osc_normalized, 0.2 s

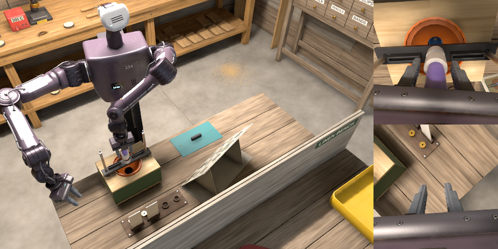R 553 -332 1003, 18 38 -91, 90 -43 0, 30. L 331 -84 945, 0 0 -100, -11 99 0, 52. Base. Camera 1387 -117 2231, -65 22 -73, 33 94 -1

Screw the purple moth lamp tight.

[0.000, 0.000, 0.000, 0.000, 0.000, 0.000, 0.45, -0.001, 0.000, 0.002, 0.002, 0.002, 0.459, 0.05, 0.000, 0.000, 0.000]
